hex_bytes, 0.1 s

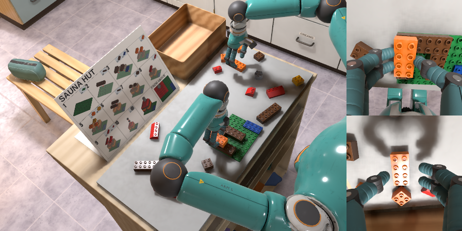R 129 1026 1020, 1 100 0, -68 1 -73, 43, tips 0 -31 146, 12 29 146, -12 30 146. L 22 1017 653, -1 100 0, 60 0 80, 25, tips 0 22 145, 12 -21 146, -12 -21 146. Base. Camera 1951, -10 80 59, 99 13 0

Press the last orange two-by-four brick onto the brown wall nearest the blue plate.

7E87D98268017FF81DA918008008008008008008008008007FE80D81A800800800EA4800800800800800800800800800800800800
